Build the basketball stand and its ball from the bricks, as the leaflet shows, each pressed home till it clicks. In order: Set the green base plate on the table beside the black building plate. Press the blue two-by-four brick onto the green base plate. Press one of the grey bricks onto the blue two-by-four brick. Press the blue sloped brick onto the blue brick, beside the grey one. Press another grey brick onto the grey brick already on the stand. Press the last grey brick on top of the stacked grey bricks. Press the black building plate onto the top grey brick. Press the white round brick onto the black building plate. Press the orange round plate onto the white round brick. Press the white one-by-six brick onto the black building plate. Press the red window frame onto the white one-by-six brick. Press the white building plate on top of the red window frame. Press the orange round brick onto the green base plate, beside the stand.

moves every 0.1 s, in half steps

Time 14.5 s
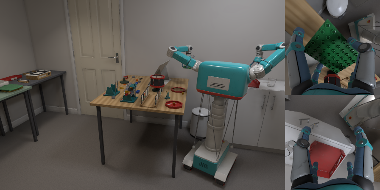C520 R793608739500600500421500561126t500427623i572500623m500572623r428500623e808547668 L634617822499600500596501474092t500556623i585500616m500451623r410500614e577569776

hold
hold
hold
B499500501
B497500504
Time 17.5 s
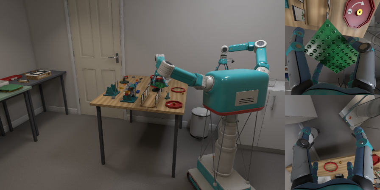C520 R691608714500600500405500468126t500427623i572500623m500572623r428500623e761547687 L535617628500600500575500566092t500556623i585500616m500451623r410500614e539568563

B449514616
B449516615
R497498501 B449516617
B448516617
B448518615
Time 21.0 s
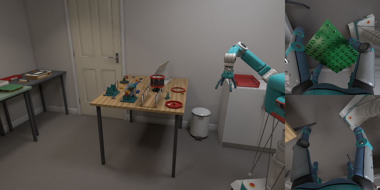C520 R654608588500600500507500400126t500427623i572500623m500572623r428500623e696547646 L699617415500600500455500589092t500556623i585500616m500451623r410500614e770569403

hold
hold
R500498500
hold
L502488500 B500500500
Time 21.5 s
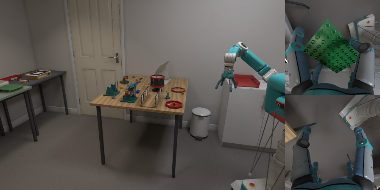C520 R654608588500600500507500400126t500427623i572500623m500572623r428500623e696547646 L699617415500600500455500589092t500556623i585500616m500451623r410500614e770569403

L502458500
L506438499
R503498508500502500500 L493460505500502500500
R501500508 L489486505
L502496500
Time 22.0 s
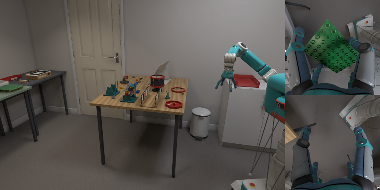C520 R654608589500600500507500400126t500427623i572500623m500572623r428500623e697547647 L698608416500600500456500590092t500556623i585500616m500451623r410500614e768569403

R504494496 L510496497
R498498496 L508498499500498500500
L504498498
R500498498500498500500
hold
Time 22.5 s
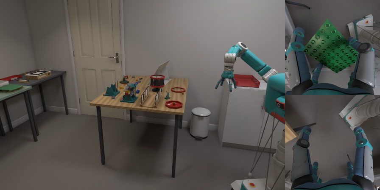C520 R654608588500600500507500400126t500427623i572500623m500572623r428500623e696547646 L699608415500600500455500589092t500556623i585500616m500451623r410500614e769569403

hold
hold
B503500500
B507500500
B511500500
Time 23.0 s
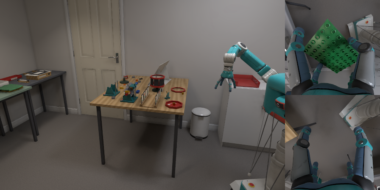C520 R652608588500600500507500400126t500427623i572500623m500572623r428500623e695547646 L697608415500600500455500589092t500556623i585500616m500451623r410500614e768569403

B515500500
B519500500
B523500498
B527500497
B532500496
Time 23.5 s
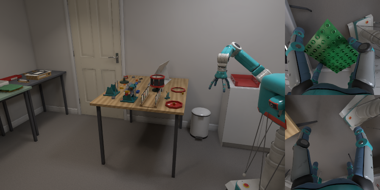C520 R639608586500600500508500400126t500427623i572500623m500572623r428500623e683547645 L686608413500600500454500589092t500556623i585500616m500451623r410500614e757569402

B536500495
B539500495
B542500495
B546499494
B550499494
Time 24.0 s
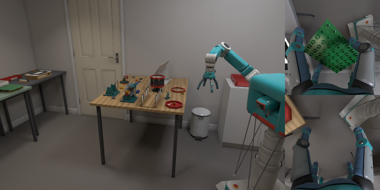C520 R616608584500600500508500400126t500427623i572500623m500572623r428500623e660547643 L662608411500600500454500589092t500556623i585500616m500451623r410500614e735569400

B553499494
B556499494
B559498494
B561498494
B563498496
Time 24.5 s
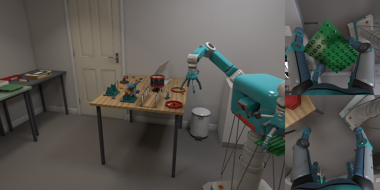C520 R584608582500600500507500400126t500427623i572500623m500572623r428500623e630547641 L629608409500600500455500589092t500556623i585500616m500451623r410500614e703569397

B566498498
B568498499
B570498500
B571498502
B572498503
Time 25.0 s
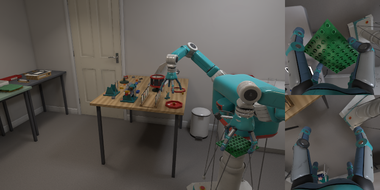C520 R547608581500600500506500400126t500427623i572500623m500572623r428500623e594547639 L590608407500600500456500590092t500556623i585500616m500451623r410500614e664569395

B573498503
B574498504
B575498504
B576499504
L502498500 B575499504
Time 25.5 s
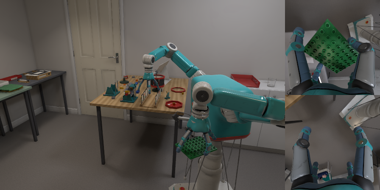C520 R506608578500600500506500400126t500427623i572500623m500572623r428500623e554547636 L548608404500600500456500590092t500556623i585500616m500451623r410500614e623569392

B575499504
B575499504
B574500505
B573500505
B572500505
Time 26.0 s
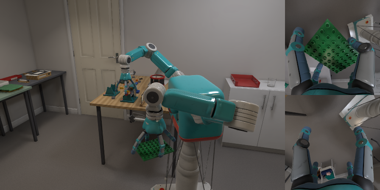C520 R466608576500600500505500400126t500427623i572500623m500572623r428500623e513547634 L507608402500600500457500590092t500556623i585500616m500451623r410500614e581569389

B571501505
B569501505
B567501504
B565501504
B563502504
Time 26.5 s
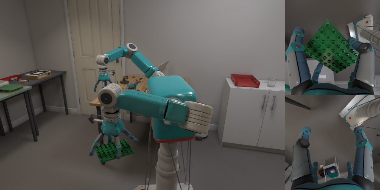C520 R429608574500600500506500400126t500427623i572500623m500572623r428500623e476547632 L470608400500600500457500590092t500556623i585500616m500451623r410500614e544569387

B560502504
B558502502
B555502500
B552502499
B549502497
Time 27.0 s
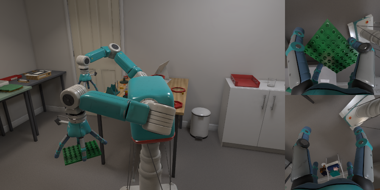C520 R398608571500600500507500400126t500427623i572500623m500572623r428500623e443547629 L441608397500600500456500590092t500556623i585500616m500451623r410500614e515569385

B545502496
B542502496
B538501495
B534501495
B531501495
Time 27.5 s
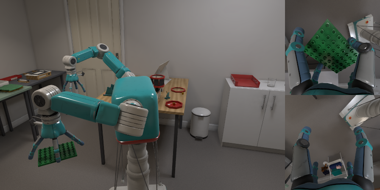C520 R377608569500600500507500400126t500427623i572500623m500572623r428500623e421547627 L420608396500600500456500590092t500556623i585500616m500451623r410500614e492569383

B527501495
B522501495
B518501495
B514501495
B510501495
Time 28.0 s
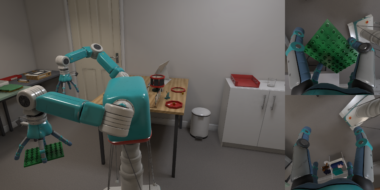C520 R366608568500600500506500400126t500427623i572500623m500572623r428500623e410547626 L410608395500600500456500590092t500556623i585500616m500451623r410500614e481569383

B506501496
hold
hold
hold
hold
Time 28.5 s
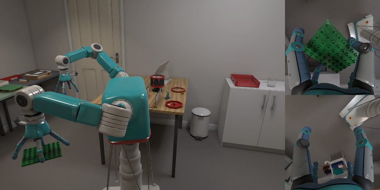C520 R366608569500600500506500400126t500427623i572500623m500572623r428500623e409547627 L408608395500600500456500590092t500556623i585500616m500451623r410500614e478569382

hold
hold
hold
L494498522
L485498545
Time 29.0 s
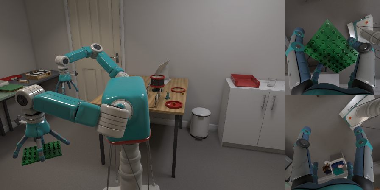C520 R366608569500600500506500400126t500427623i572500623m500572623r428500623e409547627 L407608398500600500456500590092t500556623i585500616m500451623r410500614e477569382

L477498567
L475496576
L477496571
L482498555
L492498530
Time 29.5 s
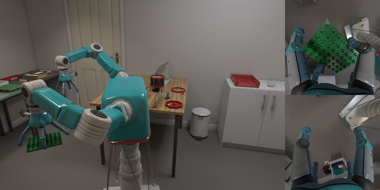C520 R366608569500600500506500400126t500427623i572500623m500572623r428500623e409547627 L401608415500600499456501590092t500556623i585500616m500451623r410500614e462574380

hold
L502496500
hold
E498502
E481516
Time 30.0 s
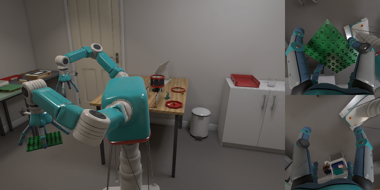C520 R366608569500600500506500400126t500427623i572500623m500572623r428500623e409547627 L401608416500600500456500590092t500556623i585500616m500451623r410500614e461574380

E452541
E424566
E411577
E421568
E449544
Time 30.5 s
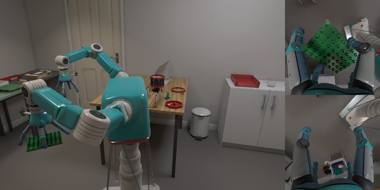C520 R366608569500600500506500400126t500427623i572500623m500572623r428500623e409547627 L401608416500600500456500590092t500556623i585500616m500451623r410500614e461574380

hold
hold
hold
hold
hold
